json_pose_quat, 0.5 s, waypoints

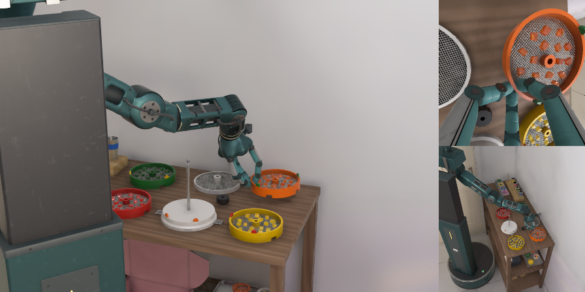R 139 -616 55, -19 -31 -93, -98 5 18, 1, tips 0 -6 150, 11 7 153, -7 4 152. Base. Camera -1288 316 830, 80 -47 -37, -50 -86 0
{"arm": {"position": [0.139, -0.616, 0.055], "rotation": [0.179, 0.689, -0.701, 0.046], "gripper": 0.001, "thumb": [0.000, -0.006, 0.150], "index": [0.011, 0.007, 0.153], "middle": [-0.007, 0.004, 0.152]}, "base": [0.000, 0.000, 0.000]}

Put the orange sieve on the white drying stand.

{"arm": {"position": [0.139, -0.616, 0.107], "rotation": [0.181, 0.689, -0.701, 0.046], "gripper": 0.000, "thumb": [0.000, 0.002, 0.146], "index": [-0.008, -0.005, 0.141], "middle": [0.008, -0.005, 0.142]}}
